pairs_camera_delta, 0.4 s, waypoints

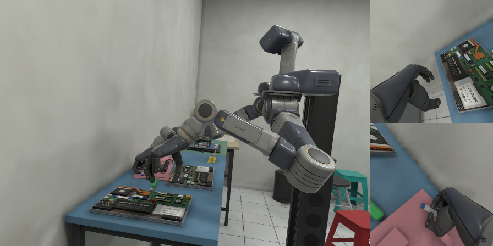R -211 255 1238, -9 99 9, -98 -7 -20, 3, tips 17 33 105, 18 58 107, 6 43 74, -10 40 66, -21 39 59. L -63 165 751, -6 99 11, 100 6 3, 52, tips 15 -13 124, 24 -80 125, 7 -80 125, -10 -40 66, -22 -39 60. Base. Camera 404, 7 -99 -11

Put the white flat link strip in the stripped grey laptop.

R: position x=+1 y=-13 z=-2 rotation rx=+0.1 ry=+0.0 rz=-0.1 grip=-3 thumb thumb_x=+0 thumb_y=+3 thumb_z=+0 index index_x=+1 index_y=-4 index_z=-2 middle middle_x=+0 middle_y=+0 middle_z=-5 ring ring_x=+0 ring_y=+0 ring_z=-5 little little_x=+1 little_y=+0 little_z=-4 | L: position x=+0 y=+0 z=+0 grip=+1 thumb thumb_x=+0 thumb_y=+1 thumb_z=+0 ring ring_x=+0 ring_y=+0 ring_z=+0 little little_x=+0 little_y=-1 little_z=+0 | base forward=+0 left=+0 turn_left=+0.0
